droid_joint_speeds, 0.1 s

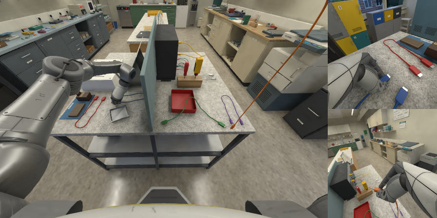R joints 150 103 -102 108 -84 82 -86, 492 -333 1422, 47 48 -74, 71 -71 0, 2, tips 16 35 135, 18 57 136, 7 48 67, -11 47 60. L joints 85 37 -108 44 -80 99 14, 684 332 878, 22 36 -91, 95 -28 12, 7, tips 16 -35 134, 17 -68 135, 7 -48 68, -11 -47 60. Torso joints 713. Base. Head 0 48. Camera 133 -2 1410, 67 0 -74, 0 -100 0

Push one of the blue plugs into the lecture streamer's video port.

[0.01, 0.00, 0.01, 0.01, 0.00, 0.01, 0.00, 1.00, 0.000, 0.000, 0.000, 0.000, 0.000, 0.000, 0.000, 0.000, 0.000, 0.000, 0.000, 0.000, 0.05, 0.11, -0.01, 0.11, -0.03, 0.01, -0.05, 1.00, 0.000, 0.000, 0.000, 0.000, 0.000, 0.000, 0.000, 0.000, 0.000, 0.000, 0.000, 0.000, 0.000, 0.000, 0.000, 0.00, 0.00, 0.00]
